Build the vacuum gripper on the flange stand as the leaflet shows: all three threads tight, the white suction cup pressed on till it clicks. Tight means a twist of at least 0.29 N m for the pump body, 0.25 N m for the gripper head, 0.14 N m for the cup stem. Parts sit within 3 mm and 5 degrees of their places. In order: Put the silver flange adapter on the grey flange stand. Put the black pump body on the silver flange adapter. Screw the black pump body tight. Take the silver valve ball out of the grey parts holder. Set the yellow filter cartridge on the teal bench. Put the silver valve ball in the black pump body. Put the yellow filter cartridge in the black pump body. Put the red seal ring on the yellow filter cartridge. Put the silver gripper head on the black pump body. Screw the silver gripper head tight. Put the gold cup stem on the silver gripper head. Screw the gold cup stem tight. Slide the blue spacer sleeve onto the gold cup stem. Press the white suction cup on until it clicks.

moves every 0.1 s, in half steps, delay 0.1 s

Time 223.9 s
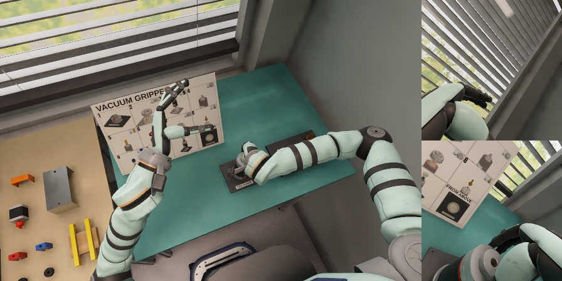C564 R538700328500600500500500600054t514504605i518571605m503570605e612644316 L498603316587488548550531419081t513510603i518411604m503411605e448676240

R500496498500400502500t500499500e574470489
R502494496500398502500i500503500m500503500
R502496496500398502500t499500500
R502496498498398502500
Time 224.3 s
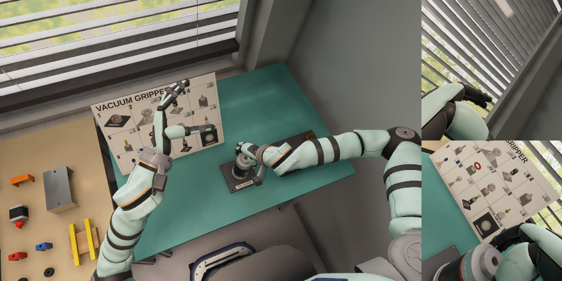C564 R538700327501600499433501574059t514502605i518574605m503574605e626639313 L498603316587488548550531419081t513510603i518411604m503411605e448676240

R500496498498406502500e498440508
R500494500500416502500
R500494502500418502500t500501500e482496507
R500496500500412500500
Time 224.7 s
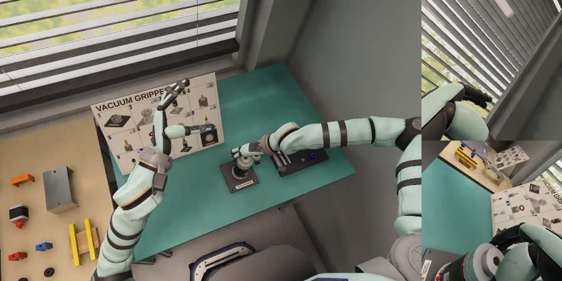C564 R539701327501600500401502512061t513502605i518575605m503575605e628628314 L498603316587488549550531419081t513510603i518411604m503411605e448676240

R500496498498404502500
R500494496498400502500
R500496496498400500500
R500496498500400498500
